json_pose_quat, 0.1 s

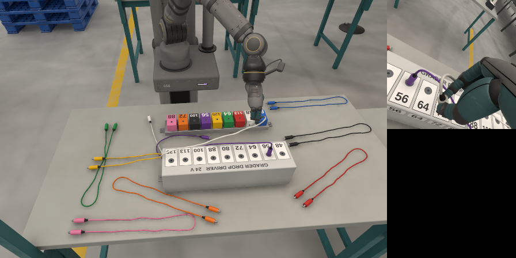R 533 246 204, 1 14 -99, 96 -28 -3, 2, tips 12 29 104, 15 49 105, 6 38 53. Base. Camera 1085 19 748, -69 4 -72, 7 100 -1
{"arm": {"position": [0.533, 0.246, 0.204], "rotation": [0.054, -0.800, -0.596, -0.049], "gripper": 0.002, "thumb": [0.012, 0.029, 0.104], "index": [0.015, 0.049, 0.105], "middle": [0.006, 0.038, 0.053]}, "base": [0.000, 0.000, 0.000]}

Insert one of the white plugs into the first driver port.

{"arm": {"position": [0.571, 0.310, 0.192], "rotation": [0.097, -0.738, -0.660, -0.100], "gripper": 0.000, "thumb": [0.014, 0.044, 0.099], "index": [0.016, 0.034, 0.098], "middle": [0.006, 0.038, 0.052]}}
